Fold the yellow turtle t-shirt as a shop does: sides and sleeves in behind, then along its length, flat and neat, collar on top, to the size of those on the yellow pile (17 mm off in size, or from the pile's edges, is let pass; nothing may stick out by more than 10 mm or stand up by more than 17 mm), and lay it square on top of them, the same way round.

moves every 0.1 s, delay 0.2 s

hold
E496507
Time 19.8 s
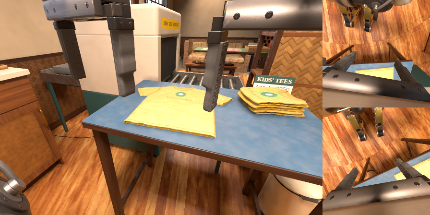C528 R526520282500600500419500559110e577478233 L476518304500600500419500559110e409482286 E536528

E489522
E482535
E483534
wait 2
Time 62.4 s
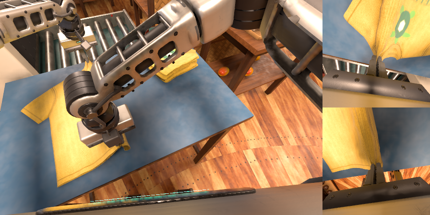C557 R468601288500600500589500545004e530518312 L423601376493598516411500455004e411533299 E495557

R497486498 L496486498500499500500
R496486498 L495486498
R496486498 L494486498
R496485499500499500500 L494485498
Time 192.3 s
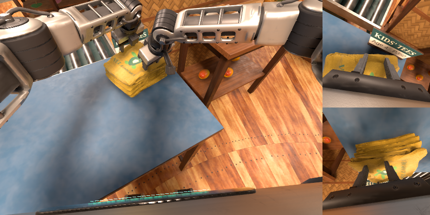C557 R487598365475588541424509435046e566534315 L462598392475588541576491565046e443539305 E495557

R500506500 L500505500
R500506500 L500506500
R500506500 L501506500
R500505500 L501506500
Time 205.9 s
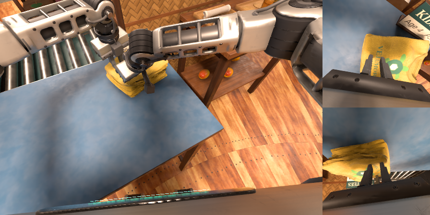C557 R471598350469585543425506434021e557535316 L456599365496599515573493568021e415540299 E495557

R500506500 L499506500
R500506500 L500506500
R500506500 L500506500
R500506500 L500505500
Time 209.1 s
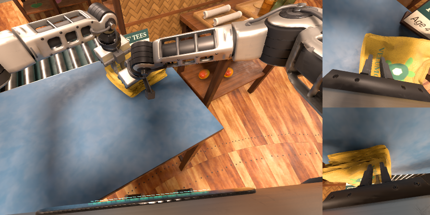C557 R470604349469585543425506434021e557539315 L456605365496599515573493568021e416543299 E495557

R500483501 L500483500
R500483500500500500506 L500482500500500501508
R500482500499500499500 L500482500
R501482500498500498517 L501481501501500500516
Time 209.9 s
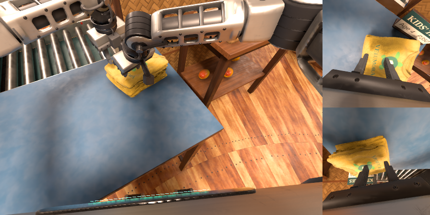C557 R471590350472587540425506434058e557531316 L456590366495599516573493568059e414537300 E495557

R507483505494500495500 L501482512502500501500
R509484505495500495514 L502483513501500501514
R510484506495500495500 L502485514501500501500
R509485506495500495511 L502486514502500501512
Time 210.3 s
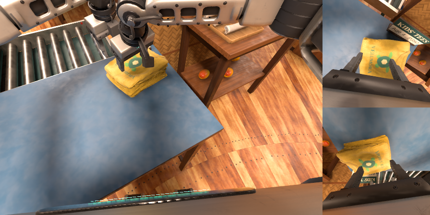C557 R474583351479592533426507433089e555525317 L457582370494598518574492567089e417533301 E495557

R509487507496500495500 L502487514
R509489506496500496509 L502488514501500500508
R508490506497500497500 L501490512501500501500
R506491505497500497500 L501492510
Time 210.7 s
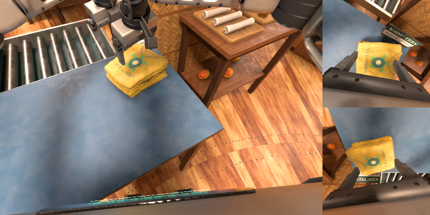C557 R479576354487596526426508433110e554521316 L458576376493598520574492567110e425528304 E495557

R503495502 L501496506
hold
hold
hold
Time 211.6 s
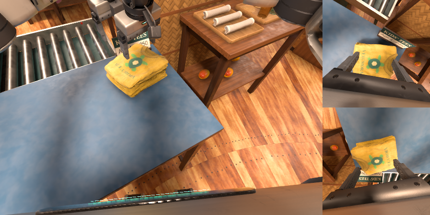C557 R481574357488596526426508433095e555520316 L459575380492597521574492567092e430527305 E495557

R506510510507500506488 L510512507502500501486
R507511512507500507500 L511513507502500501500
R507512513507500507489 L511514507502500501489
R507513513507499507500 L510515506502500501500
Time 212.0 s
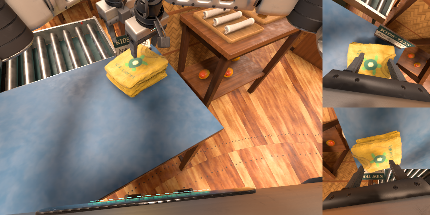C557 R484578361480592534425508434072e562523316 L463579383490597524574491567066e435529306 E495557

R506514512507499507488 L511515505502500501491
R507515513506500506500 L510514505
R506516513505500504491 L510514505501500501492
R505516513504500504500 L508514504502500501500
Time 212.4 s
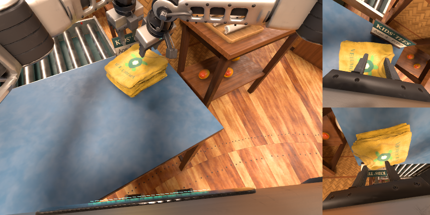C557 R486583366470585543425507434049e569528315 L468586385489596526574490567046e442532306 E495557

R505515513504500504493 L507513503502501500495
R504514511503500503500 L506510503501500500500
R503511509502500502500 L506508502
R502507505 L504505501
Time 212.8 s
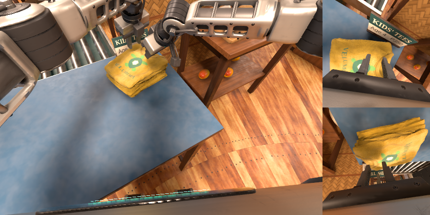C557 R489590372465580548425506435033e572533314 L471591387488595528574490566033e449534306 E495557

hold
R499500500501500500500
hold
hold
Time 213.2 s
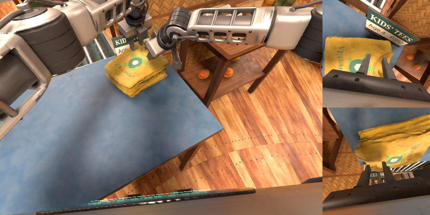C557 R490593374463579549424506435033e572536314 L473594388488595528574490566033e453535305 E495557

L500501500
R499502499 L500503499
R499504499499500501500 L500505499500501501500
R499505499 L499505499
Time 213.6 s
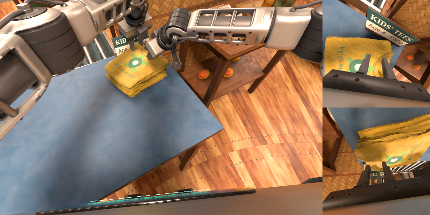C557 R490593374463578550424506435033e572536314 L473594388488595528574490566033e453535305 E495557

R500505500 L501505500
R500506500 L500506500
R500506500 L501506500
R500506500 L499506500
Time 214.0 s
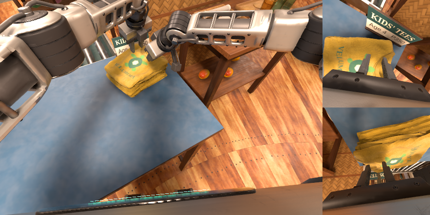C557 R489595374463579549424505435033e572537314 L473596388487595529575490566033e453536305 E495557

R500505500 L500506500
R500506500 L499506500
R500506500 L500505500
R500506500 L500505500
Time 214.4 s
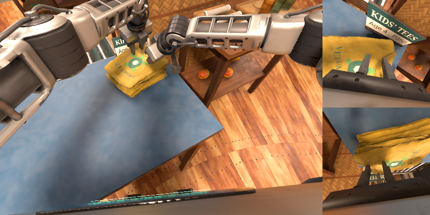C557 R489598374463579549424505435033e572538313 L473599388487595529575490566033e455537305 E495557

R500505500 L501506500
R500505500 L500506500
R500506500 L500506500
R500506499 L499506500
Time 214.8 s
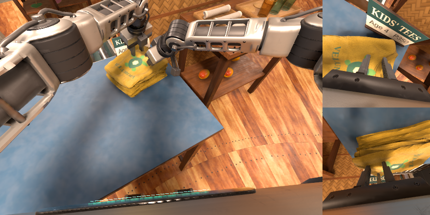C557 R489600374463579549424505435033e571539313 L473601388487595529575490566033e456538304 E495557

R500506499 L501506500e512502497
R500506500 L500506500e516501496
R501506500 L500506500e507501498
R501506500 L499506499e495504501
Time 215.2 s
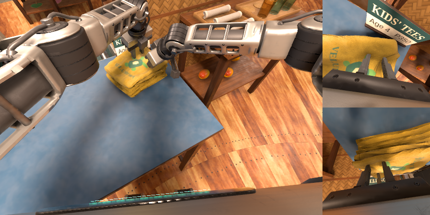C557 R489602374463578549424505435033e571541313 L473603388487595529575490566033e460539303 E495557

R500506500 L499505499e492504501
L499503500e495502501
hold
hold
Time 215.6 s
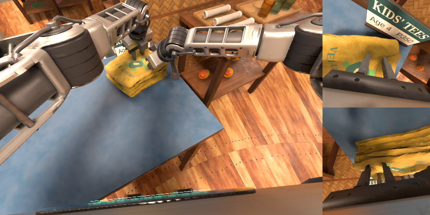C557 R489604374463578549424505435033e571542313 L473605387487595529575490566033e460540303 E495557

hold
hold
R501495501 L500495501
R501489501 L501490502
R500484501 L501486501e490493504
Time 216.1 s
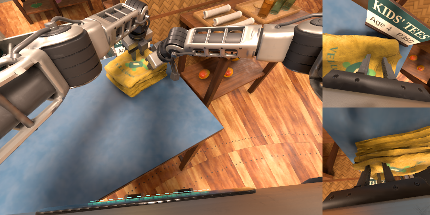C557 R489605374463578549424505435033e571542313 L473605387487595529575490566033e460540303 E495557

R500482501 L500484500
R499481501500499499500 L498483500500499500500
R499481500500499499512 L500481500500499499510
R500481498498500498500 L500481499499500499500
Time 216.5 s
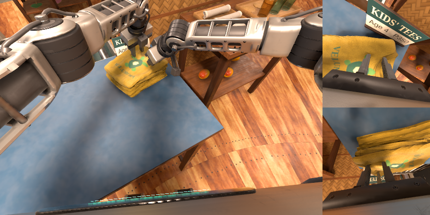C557 R489599374463579549424505435033e572539313 L473600388487595529575490566033e456538304 E495557

R500480497495500495525 L498480498498500499513
R498480494494500494500 L498480496498500498500
R498481492494500494513 L495480496498500498513
R498482489494500494500 L493481494498500498500
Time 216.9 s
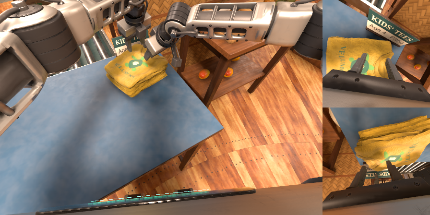C557 R489591373466582547425506434058e571533314 L472592387488595527574490566056e452534306 E495557

R497482487494500494512 L493481492497500498513
R496483484494501494500 L490482491
R495483482494501494511 L489483491498500499512
R495485482494500494500 L488484491498500498500
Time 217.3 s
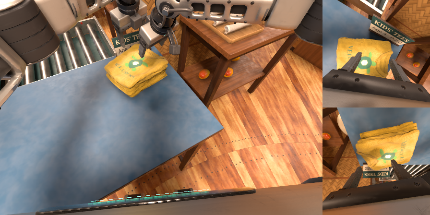C557 R488583369473588539426507434083e568527315 L470583385491597524574490567082e443530306 E495557

R494486482495500494509 L489485490497500498509
R495487482495500495500 L489487490
R495489482495500496507 L489487491498500499507
R495491484496500496500 L490489491
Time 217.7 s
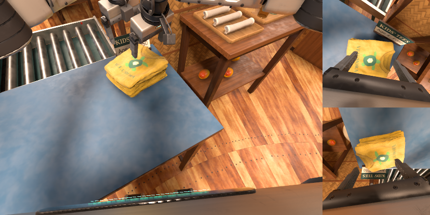C557 R486576361482593532426508434103e563521316 L465576381493597521573491567103e434527306 E495557

R495493486497500496500 L492492493498500499500
R497496491 L495496496
hold
hold
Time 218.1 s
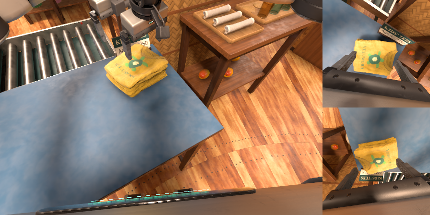C557 R484572354487596526426509433110e559518316 L461572377494598519573491567110e427525305 E495557

hold
R503500498 L498500493
R506499495501500501500 L496499486501500500500
R509498492502500502500 L494499481
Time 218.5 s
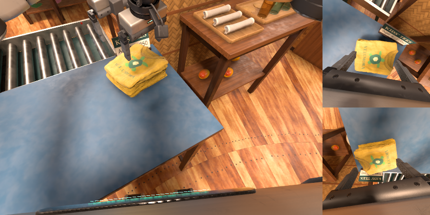C557 R484571353488596526426509433110e559518316 L460571377494598518573492567110e427525305 E495557

R510498491502500502500 L494499479e477505493
R512498490501500502500 L494498477500500501500e477505492
R512498489501500502500 L493498475
R513497488502500502500 L492497472501500501500
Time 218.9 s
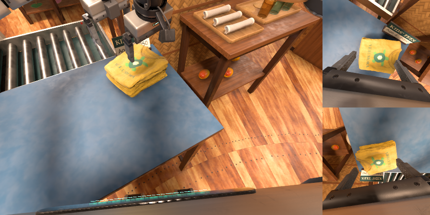C557 R488570350485595528426509433110e567517315 L458570368494598520573491567110e415526301 E495557

R513498488503500502500 L492499471
R514498488503500502500 L492498470
R514498487502500502500 L492498470500500501500
R514497487502500502500 L491497470
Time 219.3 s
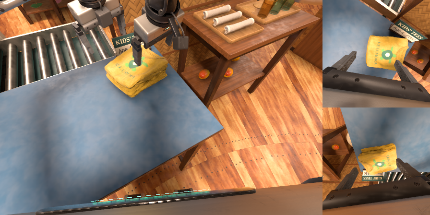C557 R493570345483593531426508433110e573517313 L455570358493597521574491567110e407527297 E495557

R514497487502500503500 L491498469500500501500
R514498487502500503500 L492498470
R514498487502500502500 L492498471501500501500
R513498488502500502500 L492498472
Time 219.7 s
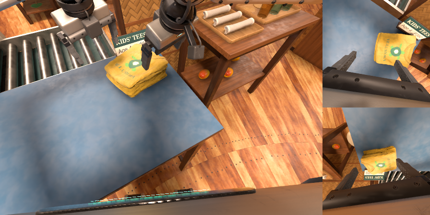C557 R499569340479592534425508434110e582517310 L452569345492597522574491567110e398527291 E495557

R512497489502500502500 L492498473
R511498490502500502500 L493498476
R511498490502500502500 L494498478500500501500
R509499491 L495498481
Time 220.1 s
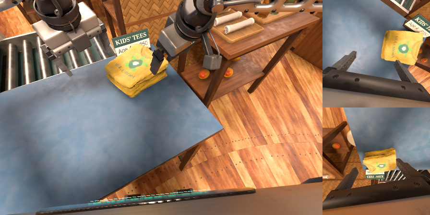C557 R505568335476590537425507434110e590517307 L448568332491597523574491567110e391528285 E495557

R508499493501501501500 L496499484
L497500491500500500500
R501500499500500500500 L499500497
R500500500
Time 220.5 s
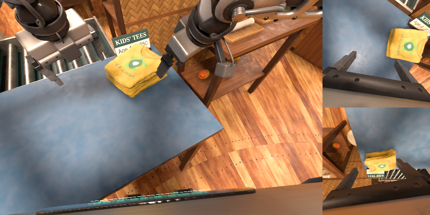C557 R509567331474588540425507435110e595518304 L446567324490597524574491567110e387527281 E495557

hold
hold
hold
hold
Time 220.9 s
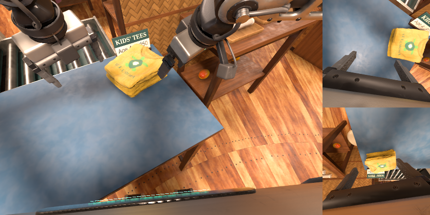C557 R509567331474588540425507435110e595518303 L446567323490597524574491567110e387527280 E495557

hold
hold
hold
hold
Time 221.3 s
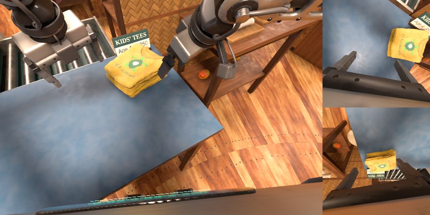C557 R509567331474588540425507435110e595518303 L446567323490597524574491567110e387527280 E495557

hold
hold
hold
hold
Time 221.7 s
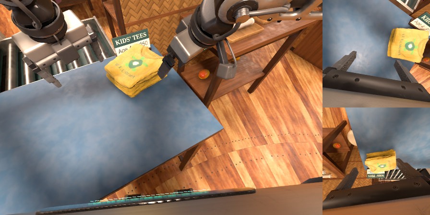C557 R509567331474588540425507435110e595518303 L446567323490597524574491567110e387527280 E495557

done
